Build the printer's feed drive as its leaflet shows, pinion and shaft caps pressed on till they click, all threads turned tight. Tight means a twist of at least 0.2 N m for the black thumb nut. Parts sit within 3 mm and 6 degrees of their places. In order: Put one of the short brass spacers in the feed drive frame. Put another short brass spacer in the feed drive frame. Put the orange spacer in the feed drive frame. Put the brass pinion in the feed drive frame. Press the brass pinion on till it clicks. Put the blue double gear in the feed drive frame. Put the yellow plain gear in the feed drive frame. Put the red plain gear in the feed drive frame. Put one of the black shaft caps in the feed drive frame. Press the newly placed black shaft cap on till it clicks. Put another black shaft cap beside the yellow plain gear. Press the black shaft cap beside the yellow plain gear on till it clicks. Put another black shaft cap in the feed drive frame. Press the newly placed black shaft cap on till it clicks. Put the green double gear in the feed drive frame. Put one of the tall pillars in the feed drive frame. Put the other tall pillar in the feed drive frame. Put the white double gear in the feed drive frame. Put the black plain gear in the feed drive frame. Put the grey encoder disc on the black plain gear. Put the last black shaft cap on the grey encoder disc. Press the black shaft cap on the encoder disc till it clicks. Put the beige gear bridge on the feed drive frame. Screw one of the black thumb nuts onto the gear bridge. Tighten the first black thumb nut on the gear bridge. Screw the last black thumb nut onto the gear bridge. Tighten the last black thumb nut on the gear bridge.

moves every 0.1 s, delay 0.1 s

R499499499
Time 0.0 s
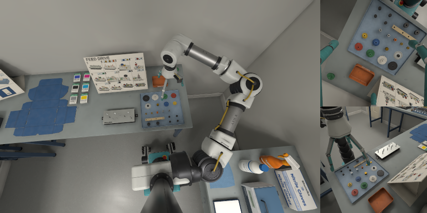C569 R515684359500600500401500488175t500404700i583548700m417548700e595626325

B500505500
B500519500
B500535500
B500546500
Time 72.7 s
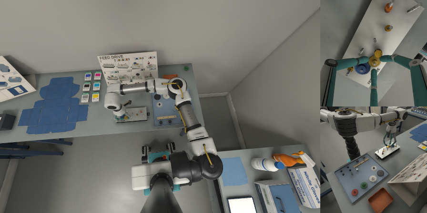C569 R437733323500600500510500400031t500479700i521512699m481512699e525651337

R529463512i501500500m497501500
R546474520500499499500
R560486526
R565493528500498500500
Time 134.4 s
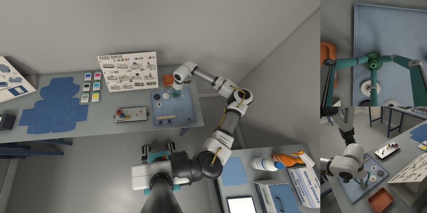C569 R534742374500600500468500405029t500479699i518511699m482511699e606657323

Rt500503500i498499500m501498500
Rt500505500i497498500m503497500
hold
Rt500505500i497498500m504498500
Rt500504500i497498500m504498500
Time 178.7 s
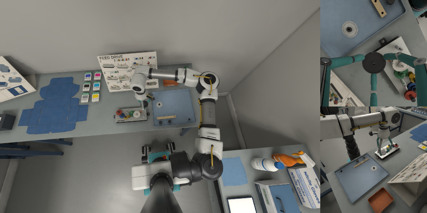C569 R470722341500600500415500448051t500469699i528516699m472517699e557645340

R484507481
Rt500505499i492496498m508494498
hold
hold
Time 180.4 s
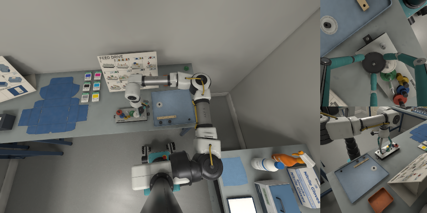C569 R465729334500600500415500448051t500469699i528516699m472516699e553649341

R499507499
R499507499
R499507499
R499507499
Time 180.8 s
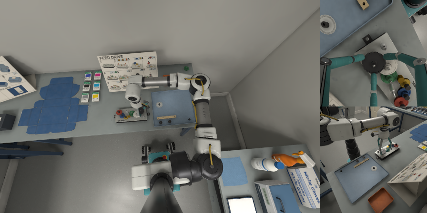C569 R465732334500600500415500448051t500469699i528516699m472516699e553650341

R499506499
R499504499
hold
R499499499m507495499
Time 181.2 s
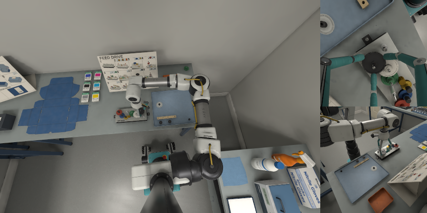C569 R465734335500600500415500448051t500469699i528516699m472516699e553651341

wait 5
R500499499t500505500i493497499m506496499
Rt500502500i498499500m502499500
R499497499t500499500i501500500m499500500
R499496499i501500500m499501500
R499489499t500498500i502501500m499501500
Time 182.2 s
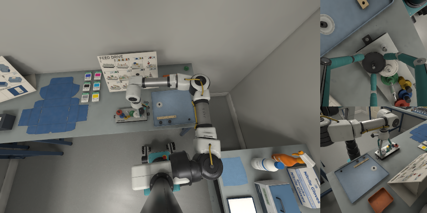C569 R465733334500600500415500448054t500467699i529517699m470517699e553651341

R501481499t500498500i502501500m498501500
R507473502t500495500i504502500m496502500
R516469507i503502500
R531473515t500496500
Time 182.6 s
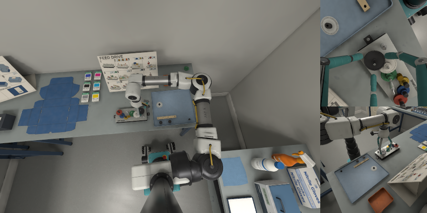C569 R467726335500600500415500448062t500463699i533519699m467519699e556647341

R545481522
R554491526
R558498528
R557508528
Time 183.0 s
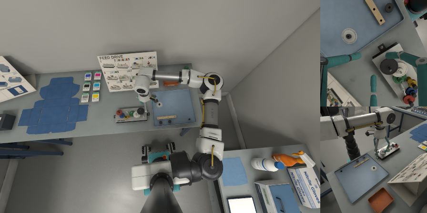C569 R483721343499600500415500448064t500461699i533519699m467519699e572645338

R554517526
R543527521
R530533515
R516532508
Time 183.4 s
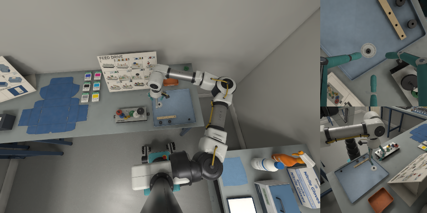C569 R498729351499600500415499448064t500461699i533519699m467519699e585650335

R507525503
R502515500
R500507499
hold
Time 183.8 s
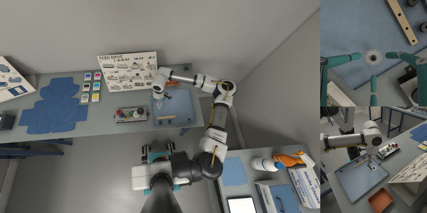C569 R500736352500600500415500448064t500461699i533519699m467519699e586653334

hold
hold
R499501499t500502500i498499500m502499500
R499503499t500508500i493496500m507496500
R500505499t500512500i490494500m510494500
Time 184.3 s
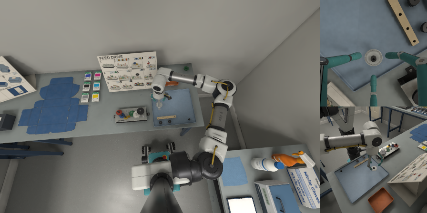C569 R500736352500600500415500448058t500464699i531518699m469518699e586654334

R500507499t500512500i490494500m510494500
R500508499t500512500i490494500m510494500e500502500
R499510499t500503499i495497499m505497499
R499510499t500501500i499500500m501500500
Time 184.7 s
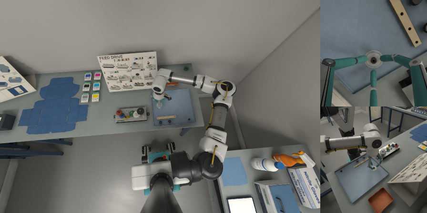C569 R500739352500600500415500448030t500479699i519510699m481510699e586654334

R499509499t500500501i499500500m501500500
R499508499t500506500i494497499m506497499
R499507499t500501500i499499500m501499500
R499506499t500503499i498499499m502499499
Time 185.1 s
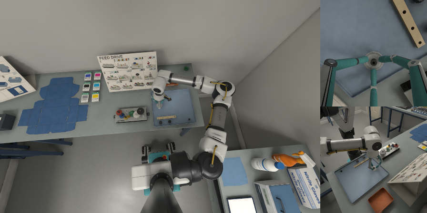C569 R500742352500600500415500448023t500481699i515509699m485509699e586656334

R499504499t500499500i501501501m499501501
R499502499
hold
Rt500503499i497498499m503498499
Rt500500501i501501500m499500500
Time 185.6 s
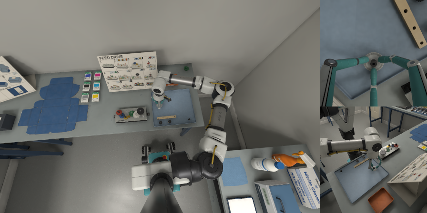C569 R500743352500600500415500448022t500483699i515509699m485509699e586656334

Rt500499501i502501501
Rm497502501
Rm499501501
Rt500504501i497498501m503498501
Rt500504500
R500501499t500505500i496498500m505498500
Rt500506500i495497500m505497500
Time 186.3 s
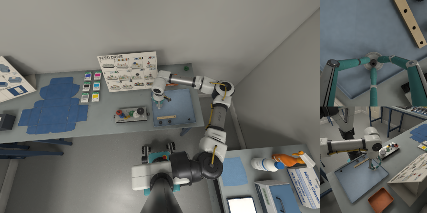C569 R500743352500600500415500448018t500485700i514508700m486508700e586656334

Rt500501500i495497500m505497500
Ri495497500m505496500
Rt500504498i496498498m504498498
Rt500510497i492496496m508496496
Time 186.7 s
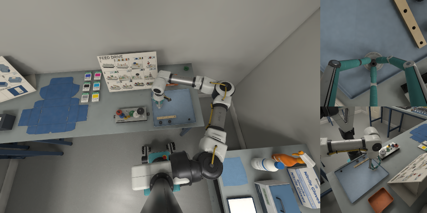C569 R500743352500600500415500448013t500486700i511506700m489506700e586656334

Rt500514495i487493494m513494494
Rt500513496i486492495m514492495
R499496499i486491495
R499489499m513491495
